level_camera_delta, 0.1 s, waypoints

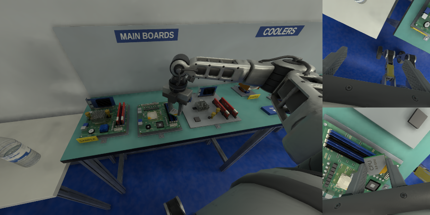R 63 348 359, 0 100 0, 82 0 -57, 39. L -446 173 120, 0 100 0, 92 0 39, 110. Base. Camera 407, 0 68 74, 100 0 0

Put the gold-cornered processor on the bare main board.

R473497502501519501490 B500500500
